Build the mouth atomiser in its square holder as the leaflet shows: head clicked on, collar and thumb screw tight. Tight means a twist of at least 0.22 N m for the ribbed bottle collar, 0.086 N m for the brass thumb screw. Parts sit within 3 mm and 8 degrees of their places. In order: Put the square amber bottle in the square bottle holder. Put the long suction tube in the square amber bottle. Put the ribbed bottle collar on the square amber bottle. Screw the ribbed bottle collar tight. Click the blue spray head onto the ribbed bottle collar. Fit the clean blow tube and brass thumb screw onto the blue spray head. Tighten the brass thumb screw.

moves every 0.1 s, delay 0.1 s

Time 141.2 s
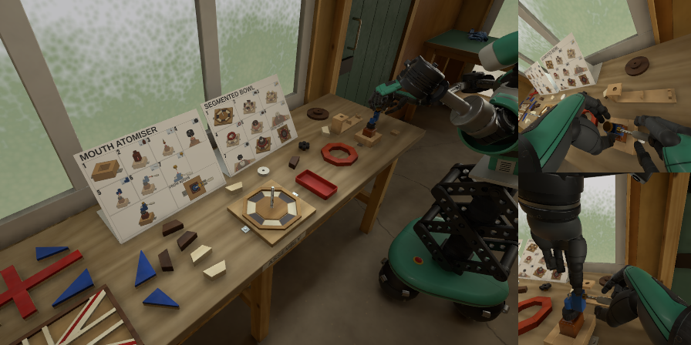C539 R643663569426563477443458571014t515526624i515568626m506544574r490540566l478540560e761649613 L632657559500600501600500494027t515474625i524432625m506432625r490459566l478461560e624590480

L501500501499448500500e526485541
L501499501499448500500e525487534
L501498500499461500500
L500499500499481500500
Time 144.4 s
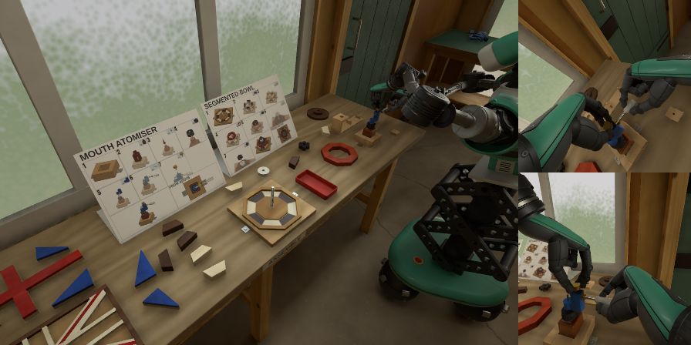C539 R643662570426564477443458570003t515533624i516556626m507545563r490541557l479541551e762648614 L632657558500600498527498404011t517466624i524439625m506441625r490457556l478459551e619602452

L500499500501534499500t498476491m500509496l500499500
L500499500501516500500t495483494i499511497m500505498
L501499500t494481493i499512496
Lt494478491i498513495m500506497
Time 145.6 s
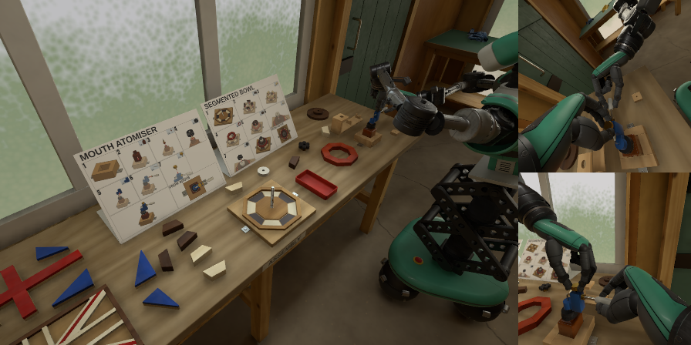C539 R643662570426564477443458571003t515533625i516556626m507545563r490543556l478542551e762648614 L631657559500600499446500416010t518465624i524439626m506442625r489457556l478458551e616611456

Rt503513496i502490496 Lt493478491i497513495m500507496
Lt494476490i497514495m500508496
hold
L500499500500511500500e499498507
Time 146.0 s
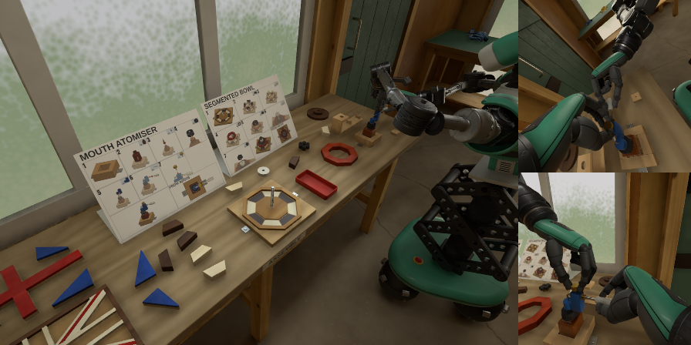C539 R643662570426564477443458570003t515533625i516556625m507545563r490543556l478542551e762648614 L632657558500600500446500416010t517466624i524439625m506442624r489457556l478458551e616611456

L500499499500526500500t494476490
L501500500500525500500
L501500500500513500500
hold
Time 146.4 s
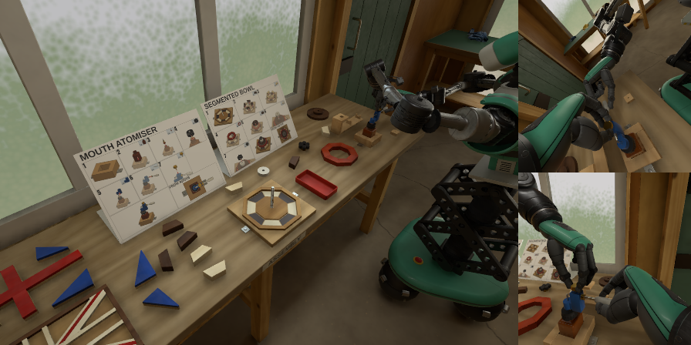C539 R643662570426564477443458570003t515533624i517556625m507545563r490543556l478542551e762648613 L632657558500600500427500432010t515465624i524439626m506442625r489457556l478458551e615611461

hold
hold
hold
hold
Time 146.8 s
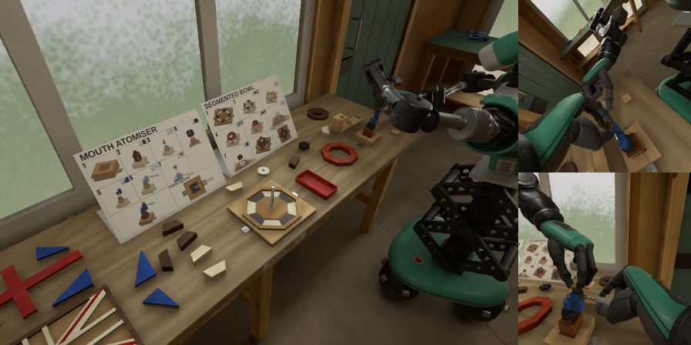C539 R643662570426563477443458570003t515533624i517556625m507545563r490543556l478542551e762648613 L632657558500600499425500434010t515465624i524439626m505442625r489457556l478458551e615611462

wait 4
Rt502509498i501494498 Lt496484495i499509497m500505498
Rt500502500i500498500 Lt499496499i500502499m500501499
Rt500499500i500501500 Lt500501500i500499500m500499500
Rt500499500i500501500 Lt500501500i499498500m500498500
Rt501498499i500502499 Lt500502500i499498500m500498500
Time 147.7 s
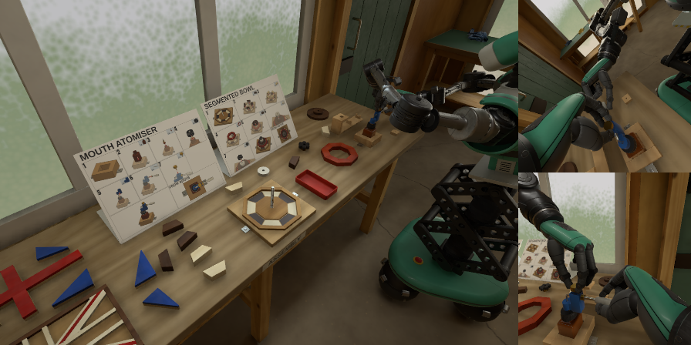C539 R643662570426563477443458570005t515531625i516557626m507545563r490543556l478542551e762648613 L632657558500600499425500434013t516467625i524437626m505441625r489457556l478458551e615611462

Rt501498500i500503500 L500500500i500498500m500497500
Rt500494500i499509500m500500502r500499502l500499501 Lt499507499i500494500m500493500r500501502l500501501
Rt500493500i499510500m500498506r500497503l501498505 Lt499507499m501491500r501503503l501502505
Rt500496500m500499504r500499505l500499504 Lm501494501r500502506l501501503
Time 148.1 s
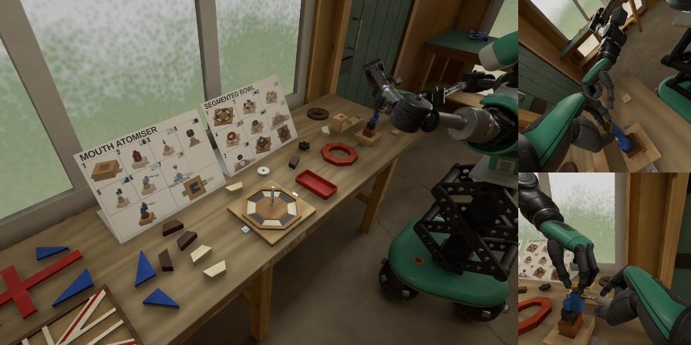C539 R643662570426563477443458571012t515527625i516563626m507545564r490542557l478541551e762648613 L632657558500600499425500434022t515471624i524433626m505435625r490458557l477459551e615611462

Rt500499500m500499507r500499503l501498504 Lt500503500m501497500r500501504l501502506
Rt500501500i499501500m500500505r500500502l500499504
Rm500500505r500501504l501499504 Lr500499504
Rr500500504l500501503 L500499500l501500502
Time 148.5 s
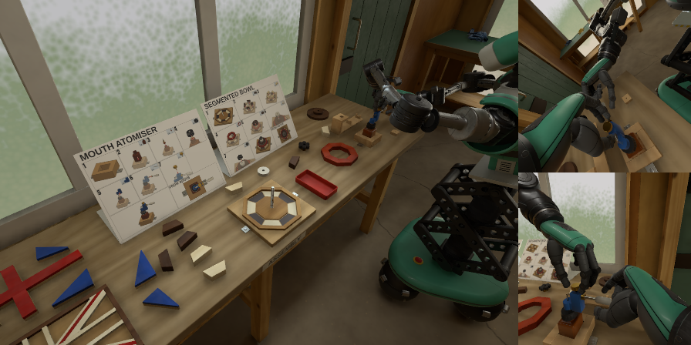C539 R643662570426563477443458571016t515525625i515568625m507544572r490541561l479539557e762648613 L632657558500600499425500434030t515476624i523431626m506431625r490460562l478461558e615611462

Rm500500502l500500502 Lr500500502
Rl500500501 Lr500500502
Rr500499501 Ll500500501
Rr500499501 Lr500501501
Li500502499
Rr500500501 L500500500500498500500t501494499i500504499m500502499l500500499
L500500500500494500500t500498500i500501500m500501500l501500500
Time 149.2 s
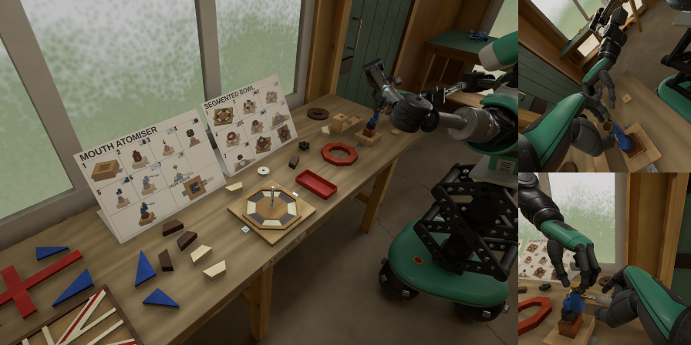C539 R643662570426563477443458571016t515525625i515568625m507543574r490540565l478539559e762648613 L632657558500600499425500434030t515476624i523431626m506431625r490460566l478461560e615611462

L500500499500489500500t501494499i500503500m500503500l501500499
L501499499500481500500t500502501i500499501m500499501
L501499500500467501500i500499500m500500501l500500501e505492479
L501500500500455501500l500500501
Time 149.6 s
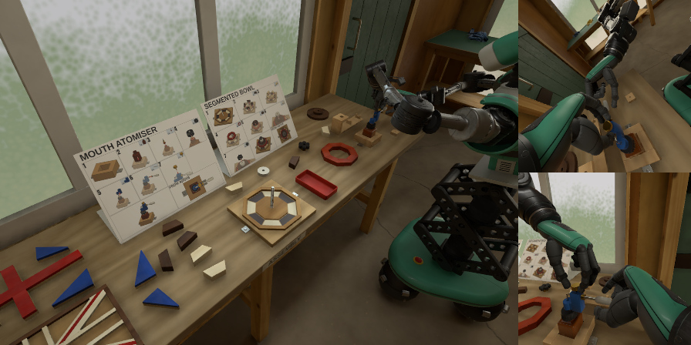C539 R643662570426563477443458570016t515525625i515568625m507543574r490540566l478539559e762648613 L632657558500600499436499423023t516472624i523434625m506433625r490460566l479461559e616611459

L501499499500452500500t500501500
L501499500501453500500e506486487
L501499501501453500500
L501500501500452500500
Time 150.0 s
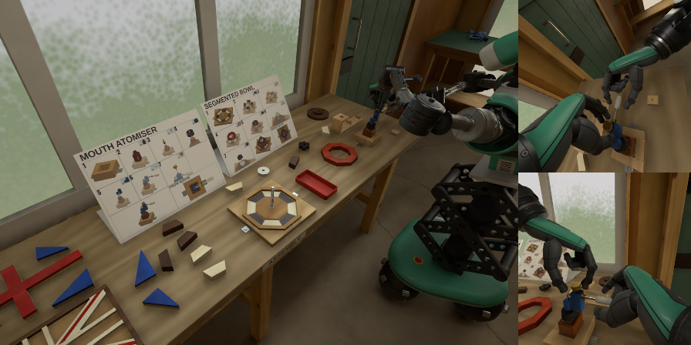C539 R643662570426563477443458570016t515525625i515568625m507543574r490540566l478539559e762648613 L632657558500600499496499400027t515474624i523432625m506432626r490460566l479461560e618606451

L501500500500450500500e505476521
L501500500499446501500
L501499501499444501500
L500499502500443501500e512472553
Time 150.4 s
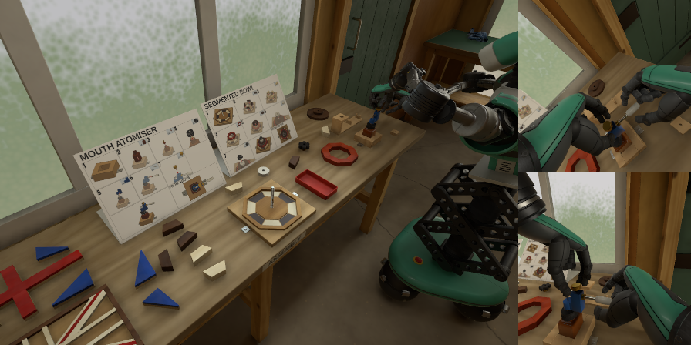C539 R643662570426563477443458571016t515525625i515568625m507543574r490540566l478539559e762648613 L632657558501600499563499422027t515474624i523432625m506432626r490460566l479461560e620597458

L500499501499452501500
L500499500499473501500
L501500499499491501500
hold
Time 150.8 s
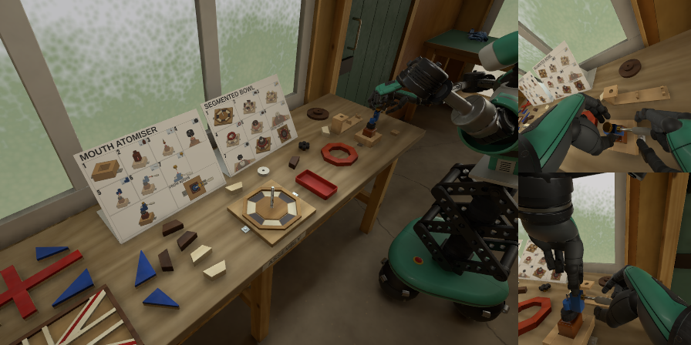C539 R643662570426563477443458571016t515525625i515568625m507543574r490540566l478539559e762648613 L632657559500600500597500475027t515474624i523432625m506432626r490460566l479461560e624589475

hold
hold
R501501501t500502500i500498500 L500500501t500499500i500501500m500503500
Rt500506500i500495500 L500500501500500499500t500495500i500505500m500506500
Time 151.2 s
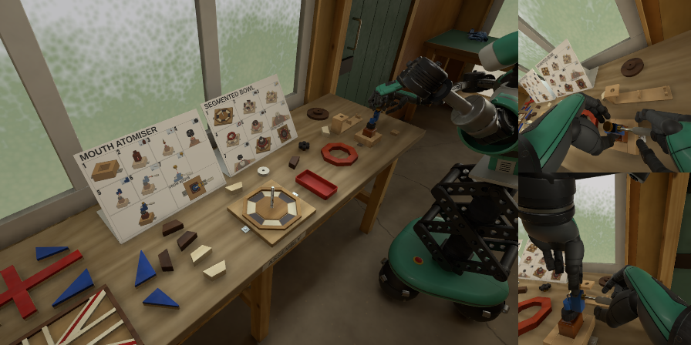C539 R643662570426563477443458570016t515525625i515568625m507543574r490540566l478539559e762648613 L632657558499600499597500476027t515474624i523432625m506432626r490460566l479461560e624589476

hold
R500500500t499505500i500495500 Lt500496500i500505500m500506499
Rt500505500i501495500 Lt500496500i500505500m500506499
Rt500505500i501495500 Lt500496500i500505500m500506500
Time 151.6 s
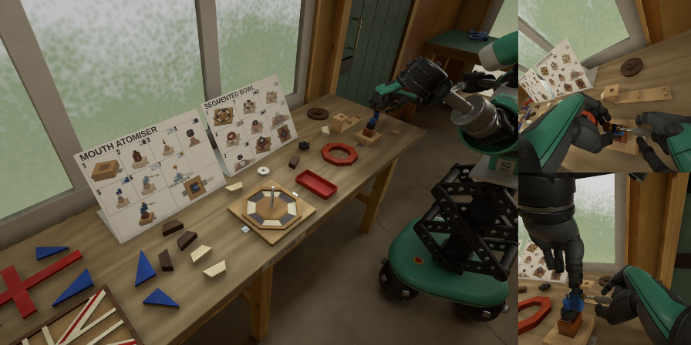C539 R643662570426563477443458570008t515531625i515564625m507544574r490540566l478539559e763648613 L632657559500600499597500476017t515470624i523437625m506438626r490460566l479461560e624589476

Rt500505500i501495500 Lt500501500i500505500m500500499
Rt500500499i500495500 Lt500499500i500502500m500502499
Rt500502499i500498500 Lt500489497i499504498m499506497r500499499l500500499
Rt501507498i501496498r500500499 Lt501480493i498508496m499510496r500500497l501500497
